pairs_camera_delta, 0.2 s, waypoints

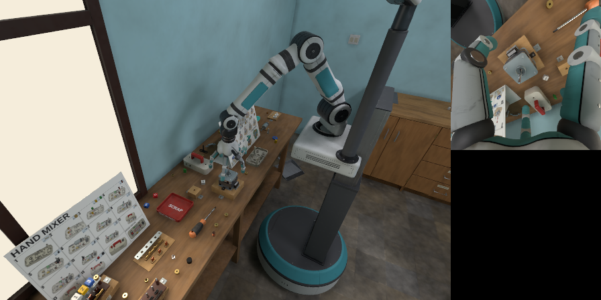R 11 72 1175, -1 80 60, -87 -31 39, 149, tips 0 -82 147, 110 -36 132, 49 67 147, -48 67 147, -113 -37 129. Base. Camera 958, 2 -80 -60

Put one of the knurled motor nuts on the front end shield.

position x=-1 y=+36 z=-39 rotation rx=+0.0 ry=-1.4 rz=-0.9 grip=-17 thumb thumb_x=+0 thumb_y=+8 thumb_z=+0 index index_x=+3 index_y=-1 index_z=-3 middle middle_x=-6 middle_y=-8 middle_z=+0 ring ring_x=+6 ring_y=-8 ring_z=+0 little little_x=+0 little_y=+0 little_z=+0 | base forward=+0 left=+0 turn_left=+0.0
